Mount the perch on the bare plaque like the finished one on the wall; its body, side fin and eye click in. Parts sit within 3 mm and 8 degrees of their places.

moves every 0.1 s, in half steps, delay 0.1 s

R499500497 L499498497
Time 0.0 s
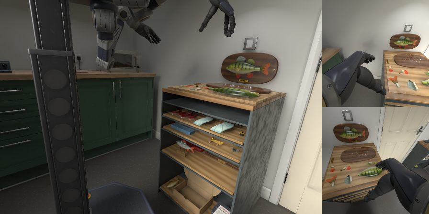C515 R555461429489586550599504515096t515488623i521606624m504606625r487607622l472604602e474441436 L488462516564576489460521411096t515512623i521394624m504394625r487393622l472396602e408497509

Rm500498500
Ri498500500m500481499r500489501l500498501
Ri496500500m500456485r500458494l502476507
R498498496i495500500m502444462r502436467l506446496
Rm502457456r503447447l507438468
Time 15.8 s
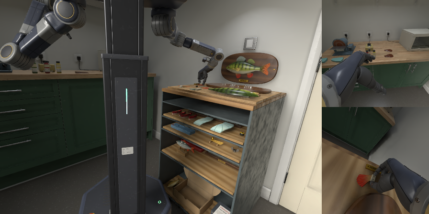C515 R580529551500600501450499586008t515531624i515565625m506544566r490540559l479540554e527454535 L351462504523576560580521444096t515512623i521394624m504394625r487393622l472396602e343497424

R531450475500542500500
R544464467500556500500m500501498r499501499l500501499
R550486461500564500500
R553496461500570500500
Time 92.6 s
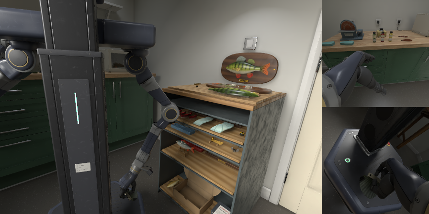C515 R460676422500600500425500434003t518533607i518558608m507545563r490542556l478542551e514558444 L320510475523576560580521444096t515512623i521394624m504394625r487393622l472396602e311546396

R501464498e500464500 L501464498e501466498
R500456500e502458501 L501456498e497456501
R500450500e506452506 L501448498e491448503
R500448500e507452507 L501448498e491448503
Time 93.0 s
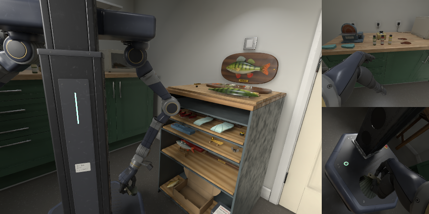C515 R460667422500600500425500434003t518533607i518558608m507545563r490542556l478542551e514550444 L320501475523576560580521444096t515512623i521394624m504394625r487393622l472396602e311538396

R501454498e502456504 L501454498e496454502
R503460499e500460500 L501458498e500460500
R500460500e500460500 L501458498e500460500
R500462500e498462499 L501460498e503462499
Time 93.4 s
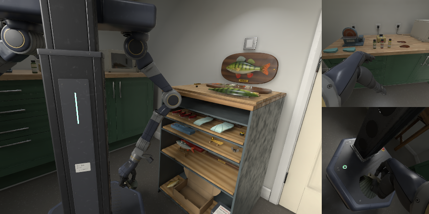C515 R460657422500600500425500434003t518533607i518558608m507545563r490542556l478542551e515541445 L320491475523576560580521444096t515512623i521394624m504394625r487393622l472396602e310527396

R500462500e498460499 L501460498e503462499
R500458500e500458500 L501458498e500458500
R500458500e500458500 L501458498e501460498
R503460499e500458500 L501458498e500460500
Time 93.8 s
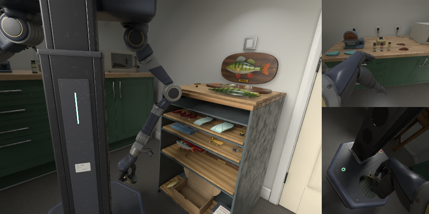C515 R460648422500600500425500434003t518533607i518558608m507545563r490542556l478542551e515532445 L320482475523576560580521444096t515512623i521394624m504394625r487393622l472396602e310518396

R501462498e499460497 L502460497e503462499
R501460498e500460500 L501458498e500460500
R500460500e498460499 L501460498e501462498
R500460500e500460500 L501460498e503460499
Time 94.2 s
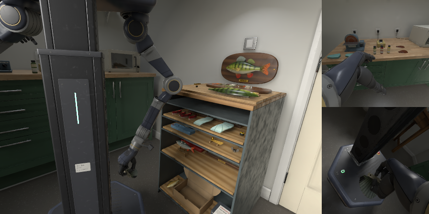C515 R460639422500600500425500434003t518533607i518558608m507545563r490542556l478542551e515523445 L320473475523576560580521444096t515512623i521394624m504394625r487393622l472396602e310509396

R500460500e500460500 L501460498e500460500
R501460498e500460500 L501458498e499460502
R501458498e502458501 L501458498e499458502
R501460498e500460500 L501460498e501462498
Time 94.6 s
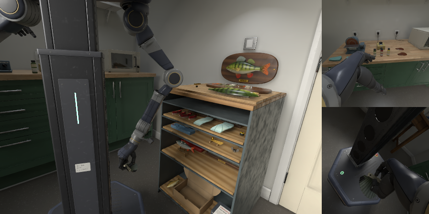C515 R460631422500600500425500434003t518533607i518558608m507545563r490542556l478542551e515514445 L320464475523576560580521444096t515512623i521394624m504394625r487393622l472396602e310500396

R500460500e500460500 L501460498e500460500
R500460500e500460500 L502460497e500460500
R500462500e498462499 L504460498e500462500
R501466498e497464498 L501462498e503466499
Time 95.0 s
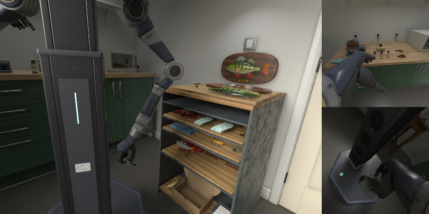C515 R460622422500600500425500434003t518533607i518558608m507545563r490542556l478542551e515505445 L320455475523576560580521444096t515512623i521394624m504394625r487393622l472396602e310492396

R501470498e493466493 L501470498e509472497
R501478498e491474492 L501478498e512482496
R500488500 L501488498
hold
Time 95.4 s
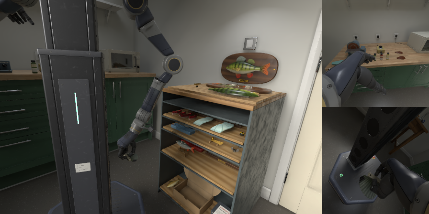C515 R460616422500600500425500434003t518533607i518558608m507545563r490542556l478542551e514498444 L320450475523576560580521444096t515512623i521394624m504394625r487393622l472396602e312485396

hold
hold
hold
R497494505503504502500
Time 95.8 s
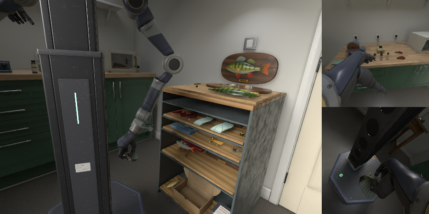C515 R460616422500600500425500434003t518533607i518558608m507545563r490542556l478542551e514497444 L320450475523576560580521444096t515512623i521394624m504394625r487393622l472396602e312485396

R491486513508508503500
R485478526514514504500
R482468538521522505500
R477458549527528506500
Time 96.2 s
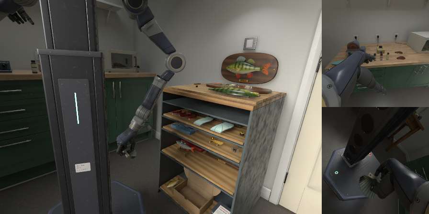C515 R458612427498600508420503441003t518533607i518558608m507545563r490542556l478542551e516495443 L320450475523576560580521444096t515512623i521394624m504394625r487393622l472396602e312485396

R473448559530530506500
R473442566531532504500 L502498497
R474438571533534505500
R477436574532534502500
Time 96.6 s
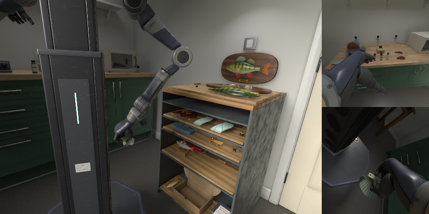C515 R452601441499595530408511463003t518533607i518558608m507545563r490542556l478542551e523489440 L320450475523576560580521444096t515512623i521394624m504394625r487393622l472396602e312485396

R481434574531532501500
R484432571529530500500
R487432573528530497500
R491432574527530496500
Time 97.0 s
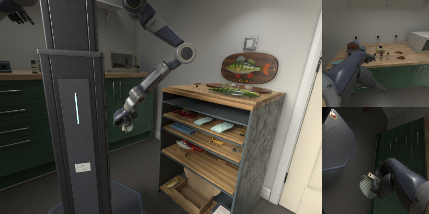C515 R448586458508586550402516490003t518533607i518558609m507545563r490542556l478542551e527485438 L320450475523576560580521444096t515512623i521394624m504394625r487393622l472396602e312485396

R496432574524530497500
R500432572522530496500e497502486
R501430570522530496500e493506488
R505430571521530495500e491510484
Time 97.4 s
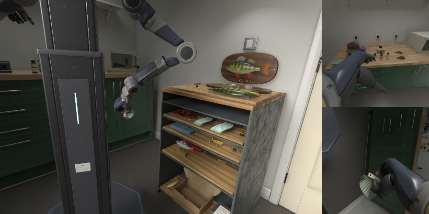C515 R448570475524576560403518515003t518533607i518558609m507545563r490542556l478542551e527485435 L320450475523576560580521444096t515512623i521394624m504394625r487393622l472396602e312485396

R510430572518530495500e487514484
R512428571518530495500e484518484
R515428571516532494500e478522485
R521428569513532495500e475526488
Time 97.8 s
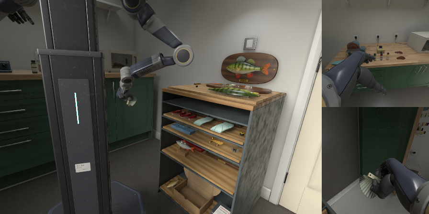C515 R451554491541567562410518540003t518533607i518558609m507545563r490542556l478542551e525487432 L320450475523576560580521444096t515512623i521394624m504394625r487393622l472396602e312485396

R525428567513532495500e469530489
R529428568513532495500e462534489
R532428567511534495500e452538492
R536428565509534494500
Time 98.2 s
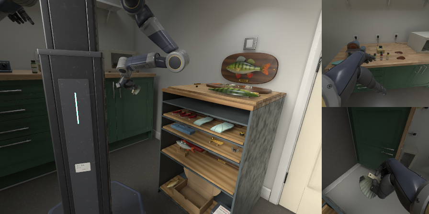C515 R457538506558559555424517562003t518533607i518558609m507545563r490542556l478542551e518494429 L320450475523576560580521444096t515512623i521394624m504394625r487393622l472396602e311485396

R541430564508536496500
R545430562507538497500
R550430558507538497500
R554436553506536499500
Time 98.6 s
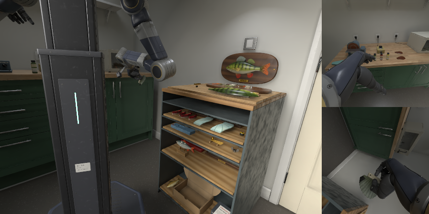C515 R467523520573555539445515582003t518533607i518558609m507545563r490542556l478542551e503504428 L320450475523576560580521444096t515512623i521394624m504394625r487393622l472396602e312485396

R554442548504534501500
R550448541503532499500
R550454533503530499500
R551456532503530502500
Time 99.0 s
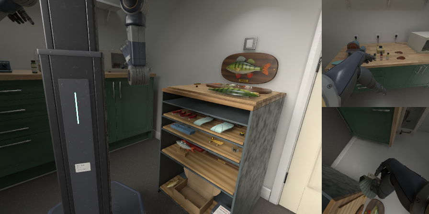C515 R478511529581555520468514594003t518533606i518558609m507545563r490542556l478542551e474512431 L320450475523576560580521444096t515512623i521394624m504394625r487393622l472396602e312485396

R556456531502532504500
R568452531502536504500e372460583
R581450530504540505500e396448601
R586450526504540508500
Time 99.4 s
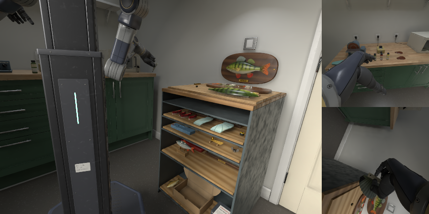C515 R492501535581558498493513599003t518533606i518558609m507545563r490542556l478542551e443507444 L319450475523576560580521444096t515512623i521394624m504394625r487393622l472396602e312485396

R586454519505538511500
R580464510506534509500
R567474504504528508500
R548482501504520505500
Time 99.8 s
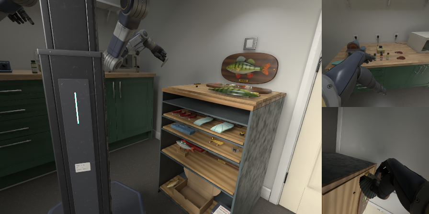C515 R509493538573565478520511597003t518533606i518558609m507545563r490542556l478542551e433495467 L320450475523576560580521444096t515512623i521394624m504394625r487393622l472396602e312485396

R530488498503512502500
R516494498502506501500
hold
hold
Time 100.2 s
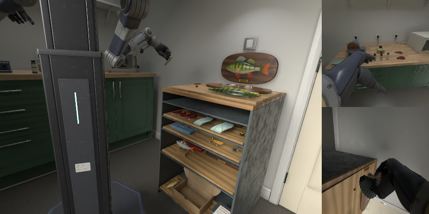C515 R514491538569567473528510595003t518533606i518558609m507545563r490542556l478542551e434491475 L320450475523576560580521444096t515512623i521394624m504394625r487393622l472396602e312485396

hold
B502497500
B506487500
B513473501
B519461501
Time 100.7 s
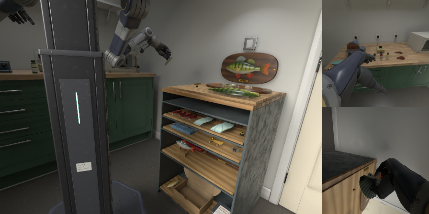C515 R515491539570567473528509596003t518533606i518558609m507545563r490542556l478542551e436491476 L320450476523576561580520444096t515512623i521394624m504394625r487393622l472396602e313485397

B523453501
B524450501
B523451501
B521457501
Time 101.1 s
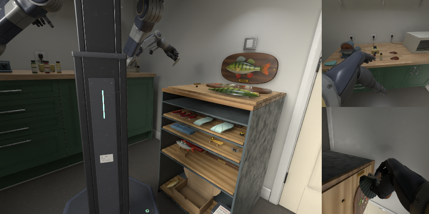C515 R532492555569567473527510596003t518533606i518558609m507545563r490542556l478542551e451491491 L338450492523577560580521444096t515512623i521394624m504394625r487393622l472396602e329485412

B516466500
B510479500
hold
hold
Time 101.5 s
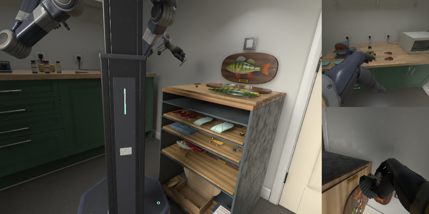C515 R545492567569567473527510596003t518533606i518558609m507545563r490542556l478542551e464491502 L351449503522577560580521444096t515512623i521394624m504394625r487393622l472396602e342485423

hold
R498498496
hold
hold
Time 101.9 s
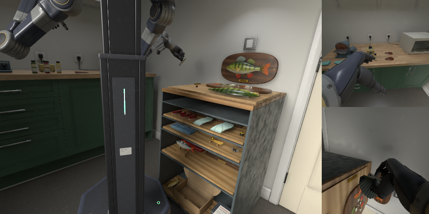C515 R543491565570567474527510596003t518533606i518558609m507545563r490542556l478542551e463491502 L348450501523576561580521444096t515512623i521394624m504394625r487393622l472396602e342485422

hold
hold
hold
hold
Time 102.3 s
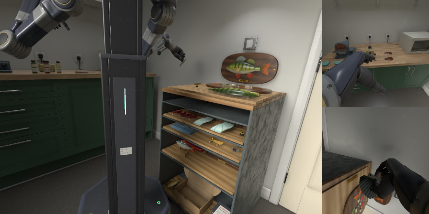C515 R544492566569567473527510596003t518533606i518558609m507545563r490542556l478542551e464491502 L350450503523576560580521444096t515512623i521394624m504394625r487393622l472396602e342485423

R522496496502508504500
R546492492504516508500
R574490487505526513500
R595488480508534517500
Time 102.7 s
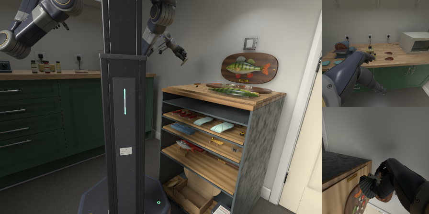C515 R548491565566569470533509594003t518533606i518558609m507545563r490542556l478542551e465489506 L349450502523576561580521444096t515512623i521394624m504394625r487393622l472396602e342485423

R606490468511536519500
R607494459514534519500e555454566
R604500452515530517500e560458555
R600506444515528517500e566464545
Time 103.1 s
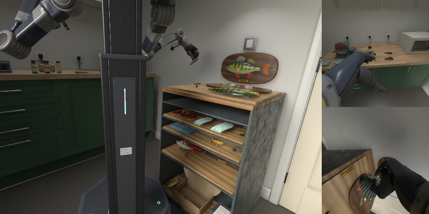C515 R569489559546580461555509583003t518533606i518558609m507545563r490542556l478542551e475479521 L350450502523576560580521444096t515512623i521394624m504394625r487393622l472396602e342485423

R596512439518524517500
R592514434519520515500
R588518429517518514500
R583522426517514514500
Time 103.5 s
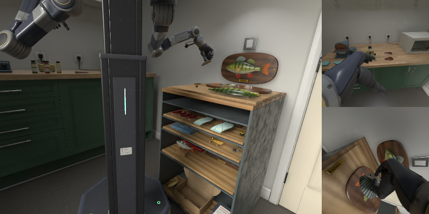C515 R590492546528589465569508572003t518533606i518558609m507545563r490542556l478542551e491472530 L350450502523576560580521444096t515512623i521394624m504394625r487393622l472396602e342485423

R579526423518510512500e583476510
R576528419518508512500
R574528419518508512500
R569530419519506511500
